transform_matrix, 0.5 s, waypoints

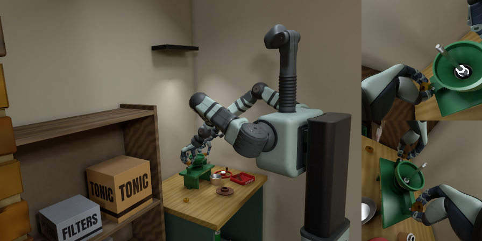R 605 -80 156, -1 0 -100, 65 76 -1, 20, tips 12 22 104, 20 54 105, 4 55 105, -8 36 47. L 567 81 155, 1 2 -100, -88 -47 -1, 19, tips 13 -22 104, 20 -51 105, 5 -55 105, -8 -36 47. Base. Camera -462 957 639, 76 -62 -18, -64 -77 -5
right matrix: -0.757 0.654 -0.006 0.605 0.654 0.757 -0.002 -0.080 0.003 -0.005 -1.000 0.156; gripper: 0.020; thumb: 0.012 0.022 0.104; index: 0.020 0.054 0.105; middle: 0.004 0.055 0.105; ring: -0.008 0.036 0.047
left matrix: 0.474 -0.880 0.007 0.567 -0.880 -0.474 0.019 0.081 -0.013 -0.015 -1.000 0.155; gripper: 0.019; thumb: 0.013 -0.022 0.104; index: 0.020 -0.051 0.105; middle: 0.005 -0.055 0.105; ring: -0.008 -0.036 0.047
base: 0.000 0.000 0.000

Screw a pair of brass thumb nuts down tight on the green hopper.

right matrix: -0.757 0.654 -0.005 0.607 0.654 0.757 -0.002 -0.078 0.003 -0.005 -1.000 0.152; gripper: 0.005; thumb: 0.013 0.042 0.097; index: 0.018 0.043 0.102; middle: 0.004 0.044 0.101; ring: -0.008 0.037 0.047
left matrix: 0.474 -0.881 0.007 0.571 -0.881 -0.474 0.019 0.078 -0.013 -0.015 -1.000 0.152; gripper: 0.004; thumb: 0.014 -0.043 0.097; index: 0.018 -0.041 0.102; middle: 0.005 -0.045 0.101; ring: -0.008 -0.035 0.048
